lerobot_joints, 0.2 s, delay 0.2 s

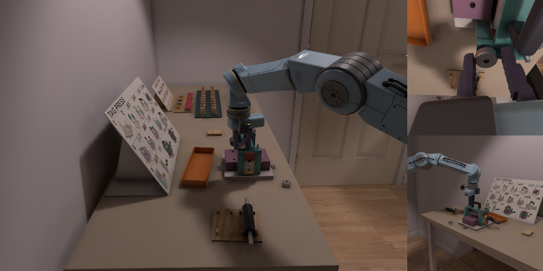R joints -9 66 -16 42 -9 88 -9, 763 51 124, -1 1 -100, -32 -95 -1, 30. Torso joints 581. Base. Camera 127 605 529, 76 -51 -41, -57 -82 -3
{"j1.pos": -9.1, "j2.pos": 66.0, "j3.pos": -16.2, "j4.pos": 42.1, "j5.pos": -9.5, "j6.pos": 87.8, "j7.pos": -9.2, "grip.pos": 42, "t1.pos": 580.7, "forward.pos": 0.0, "left.pos": 0.0, "turn_left.pos": 0.0}

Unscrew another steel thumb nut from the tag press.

{"j1.pos": -7.3, "j2.pos": 64.2, "j3.pos": -10.5, "j4.pos": 45.1, "j5.pos": -14.0, "j6.pos": 85.2, "j7.pos": -32.4, "grip.pos": 0, "t1.pos": 580.7, "forward.pos": 0.0, "left.pos": 0.0, "turn_left.pos": 0.0}
